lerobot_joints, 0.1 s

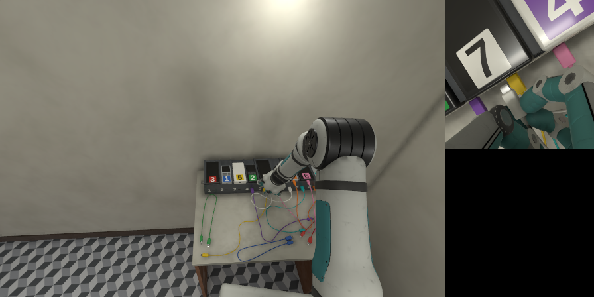R joints -2 45 107 -142 -8 -45, 651 40 83, 36 9 -93, -92 -16 -37, 20, tips 0 28 100, 13 -4 132, 9 10 131, -9 10 130, -12 -4 131. Torso joints 790. Base. Camera 25 196 922, 72 8 -69, 11 -99 0
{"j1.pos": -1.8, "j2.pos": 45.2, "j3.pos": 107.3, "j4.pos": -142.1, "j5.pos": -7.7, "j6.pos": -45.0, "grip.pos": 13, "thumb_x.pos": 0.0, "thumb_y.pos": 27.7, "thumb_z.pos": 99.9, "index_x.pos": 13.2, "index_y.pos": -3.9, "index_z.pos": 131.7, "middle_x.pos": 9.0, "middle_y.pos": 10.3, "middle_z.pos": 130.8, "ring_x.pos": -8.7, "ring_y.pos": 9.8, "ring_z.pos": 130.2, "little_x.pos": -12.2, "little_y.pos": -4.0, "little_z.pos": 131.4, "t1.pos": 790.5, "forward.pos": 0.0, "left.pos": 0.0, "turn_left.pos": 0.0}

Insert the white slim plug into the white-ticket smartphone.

{"j1.pos": -2.0, "j2.pos": 45.8, "j3.pos": 106.0, "j4.pos": -145.9, "j5.pos": -8.2, "j6.pos": -41.1, "grip.pos": 3, "thumb_x.pos": 0.0, "thumb_y.pos": 27.6, "thumb_z.pos": 100.0, "index_x.pos": 8.4, "index_y.pos": -2.8, "index_z.pos": 128.5, "middle_x.pos": 6.2, "middle_y.pos": 8.6, "middle_z.pos": 128.8, "ring_x.pos": -5.9, "ring_y.pos": 7.8, "ring_z.pos": 127.8, "little_x.pos": -7.2, "little_y.pos": -2.0, "little_z.pos": 128.2, "t1.pos": 790.5, "forward.pos": 0.0, "left.pos": 0.0, "turn_left.pos": 0.0}
